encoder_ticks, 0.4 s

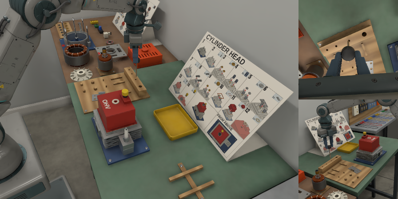R joints -6 34 6 73 -4 73 41, 645 93 954, 1 -1 -100, -49 -87 0, 28. Torso joints 399. Base. Camera 188 -606 1454, 46 59 -66, 81 -58 5
1983,2437,2114,2875,2003,2876,2516,28,399,0,0,2048

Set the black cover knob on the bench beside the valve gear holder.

1984,2437,2114,2882,2003,2870,2516,15,399,0,0,2048
